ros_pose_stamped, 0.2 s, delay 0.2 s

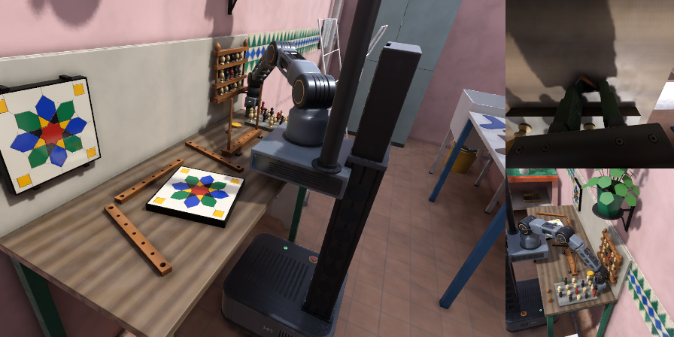R 478 -436 19, 6 0 -100, 17 -99 1, 28. Base. Camera -153 968 561, 33 -80 -50, -90 -43 10
pose: {position: {x: 0.4784, y: -0.4359, z: 0.0191}, orientation: {x: 0.996, y: 0.086, z: 0.029, w: 0.001}}
gripper: {position: 0.0276}
base: {forward: 0.0000, left: 0.0000, turn_left: 0.000}

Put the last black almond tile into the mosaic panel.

pose: {position: {x: 0.4747, y: -0.4357, z: 0.0562}, orientation: {x: 0.996, y: 0.086, z: 0.029, w: 0.001}}
gripper: {position: 0.0002}
